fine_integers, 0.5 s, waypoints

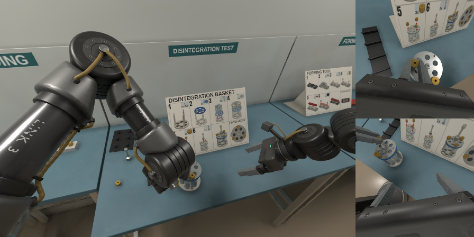R 494 -211 146, 28 55 -79, 89 -46 0, 110. L 484 31 109, 67 -16 -73, -23 -97 1, 18. Base. Camera 136 7 584, 80 7 -59, 9 -100 0
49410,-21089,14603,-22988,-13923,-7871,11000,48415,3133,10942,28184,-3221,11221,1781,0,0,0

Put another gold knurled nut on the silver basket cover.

49473,-21034,14580,-22994,-13925,-7859,11000,48739,3347,10640,28275,-3223,11103,0,4,0,-2
